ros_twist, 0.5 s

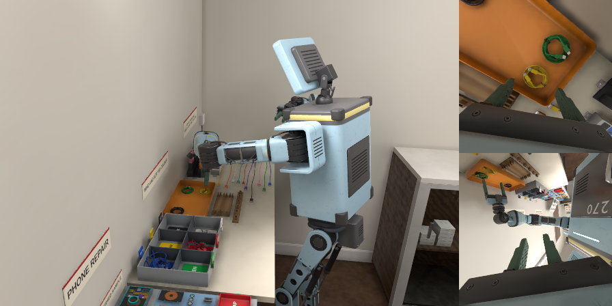R 346 -202 353, -10 98 -20, -99 -12 -9, 31. L 534 170 81, 3 4 -100, 79 -62 0, 83. Base. Camera -604 1449 872, 57 -74 -35, -78 -62 3

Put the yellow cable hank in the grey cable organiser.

right_twist: {linear: {x: 0.000, y: 0.000, z: 0.000}, angular: {x: 0.00, y: 0.00, z: 0.00}}
right_gripper: {position: 0.031}
left_twist: {linear: {x: 0.005, y: -0.004, z: -0.111}, angular: {x: 0.00, y: -0.02, z: 0.00}}
left_gripper: {position: 0.083}
cmd_vel: {linear: {x: 0.000, y: 0.000}, angular: {z: 0.000}}
